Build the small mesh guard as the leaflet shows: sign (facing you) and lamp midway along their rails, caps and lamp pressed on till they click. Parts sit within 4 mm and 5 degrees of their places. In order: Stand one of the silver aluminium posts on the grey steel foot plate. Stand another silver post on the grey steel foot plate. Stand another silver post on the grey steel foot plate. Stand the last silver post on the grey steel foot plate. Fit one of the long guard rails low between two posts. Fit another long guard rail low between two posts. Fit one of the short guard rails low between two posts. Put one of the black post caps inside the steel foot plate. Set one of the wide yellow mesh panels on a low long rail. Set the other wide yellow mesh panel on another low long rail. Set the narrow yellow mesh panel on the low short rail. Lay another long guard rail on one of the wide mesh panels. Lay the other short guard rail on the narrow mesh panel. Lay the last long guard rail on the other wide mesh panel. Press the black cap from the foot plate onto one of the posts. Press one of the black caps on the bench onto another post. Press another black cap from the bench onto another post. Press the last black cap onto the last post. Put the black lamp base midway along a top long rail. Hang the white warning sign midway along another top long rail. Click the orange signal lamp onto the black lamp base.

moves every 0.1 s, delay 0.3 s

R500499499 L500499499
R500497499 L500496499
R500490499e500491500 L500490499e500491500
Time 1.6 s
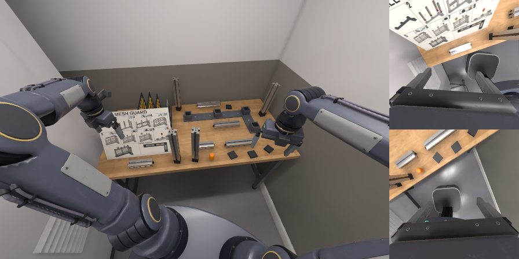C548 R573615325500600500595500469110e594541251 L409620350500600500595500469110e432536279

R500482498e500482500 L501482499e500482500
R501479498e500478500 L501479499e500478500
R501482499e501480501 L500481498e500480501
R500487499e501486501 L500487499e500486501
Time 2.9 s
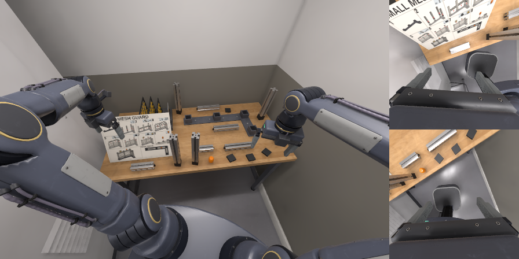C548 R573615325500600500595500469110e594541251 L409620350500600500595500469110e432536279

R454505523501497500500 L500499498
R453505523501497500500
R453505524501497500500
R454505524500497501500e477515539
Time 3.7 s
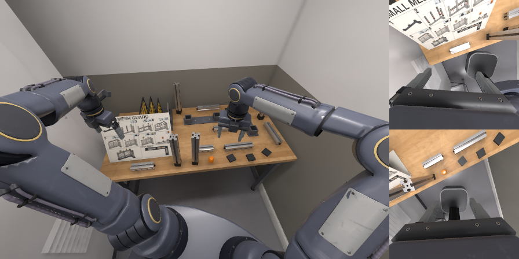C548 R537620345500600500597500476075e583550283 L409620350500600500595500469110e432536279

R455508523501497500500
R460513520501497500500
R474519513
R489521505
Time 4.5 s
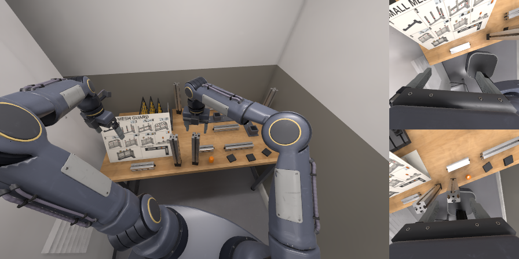C548 R504630362501600500598499482075e557565304 L409621349500600500595500469110e433536278

hold
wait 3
R502498498
hold
hold
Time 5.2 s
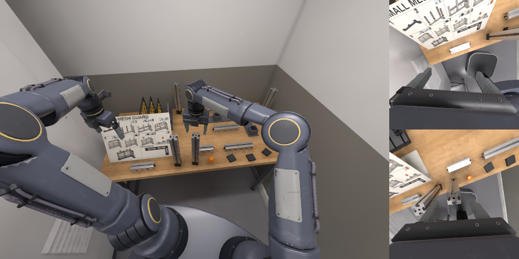C548 R504632362500600500598500482075e557565305 L409620349500600500595500469110e433536279

hold
R500512499
R500525499500499500500
R501531499e503513509
R501530499
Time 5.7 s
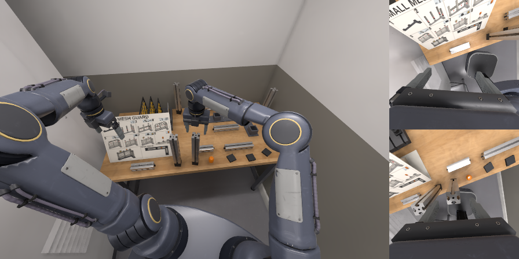C548 R504631362500600500598500482075e557565304 L409620349500600500595500469110e433536279

R501525499
R500519499
R500510498
hold
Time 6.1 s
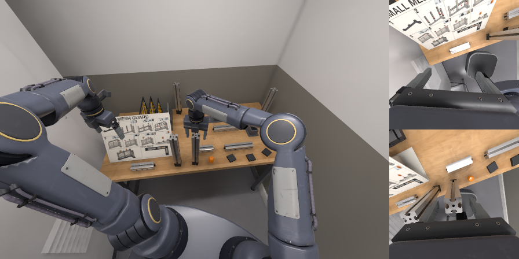C548 R504644362500600500599500483075e558569307 L409620349500600500595500469110e433536279

R501499499
R501499499500500500460
R501499499500500500460
R500499499500500500460
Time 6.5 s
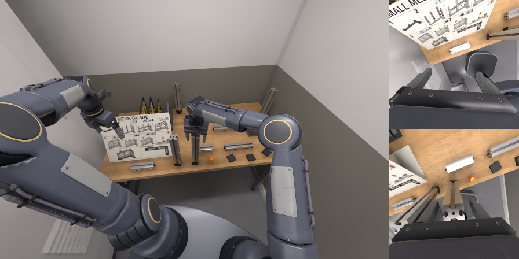C548 R504649362500600500599500483075e558571308 L409620349500600500595500469110e433536279

hold
hold
R501499499500500500460
R501499499500500500460
R501499498501500500460
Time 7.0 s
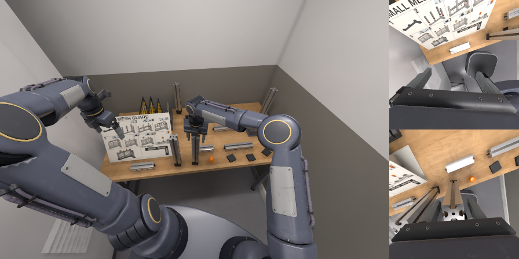C548 R504649362500600500599500483058e558571309 L409620349500600500595500469110e433536279

hold
R501499499500500500500
hold
hold
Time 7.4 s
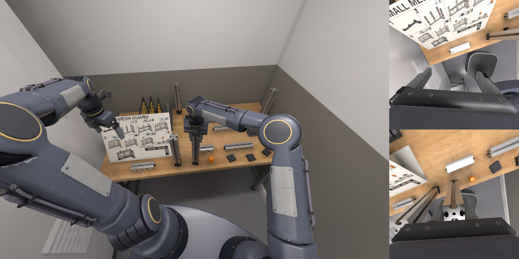C548 R504649362500600500599500483040e558571308 L409620349500600500595500469110e433536279

hold
R501487499
R501475499
R500464499
R500461498
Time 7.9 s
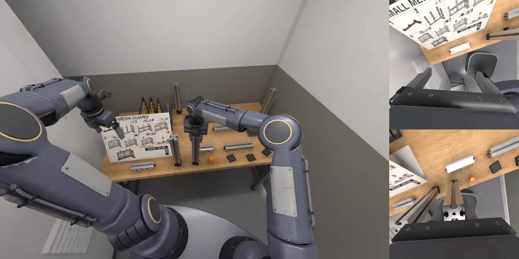C548 R504649362500600500599500483040e558571308 L409620349500600500595500469110e433536279

R500466499
R500476499
R501487499
hold
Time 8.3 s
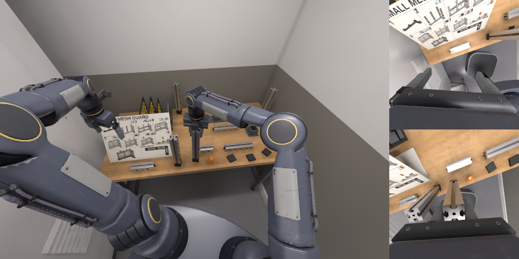C548 R504636362500600500599500483040e558567306 L409620349500600500595500469110e433536278

hold
hold
B502499501
B507495506
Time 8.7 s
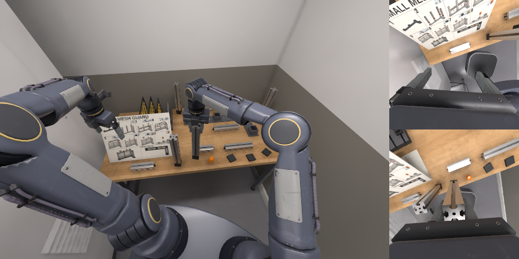C548 R504630362500600500599500483040e557565304 L409620349500600500595500469110e433536279

B516489512
B524483519
B532478524
B538475529
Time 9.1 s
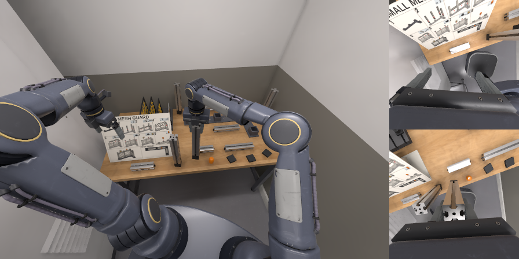C548 R505630362500600500599500483040e557565304 L410620350500600500595500469110e433536279

B545471534
B549468537
B553466541
B555464543
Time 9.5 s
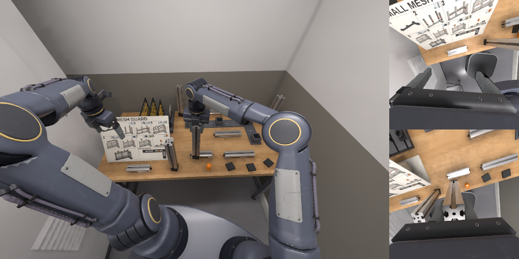C548 R504630362500600500599500483040e556565302 L410620350500600500595500469110e431536278

B557463544
B556464542
B555465541
B552466540
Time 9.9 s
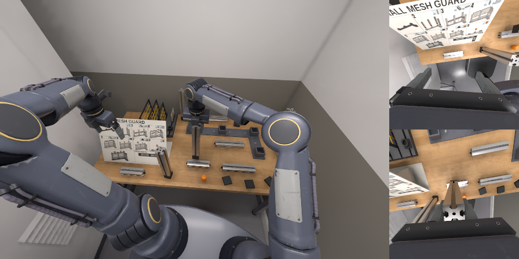C548 R504630362500600500599500483040e555565301 L410620350500600500595500469110e430536278

B547469536
B542472532
B537475529
B528481522
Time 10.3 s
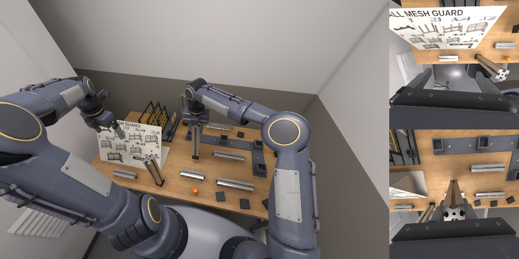C548 R504631362500600500599500483040e555565301 L409620349500600500595500469110e430536277

B520486516
B513491510
hold
R500498498
